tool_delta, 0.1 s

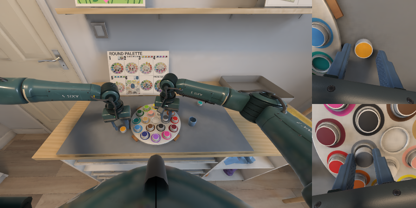R 51 429 356, 0 100 -1, -98 0 17, 28. L -169 438 301, -1 100 -1, -98 -1 -17, 42. Base. Head 0 43. Camera 1306, 0 68 73, 100 0 0

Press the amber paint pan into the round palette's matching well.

R500500511500500500472 L500500512500500500500 E499500
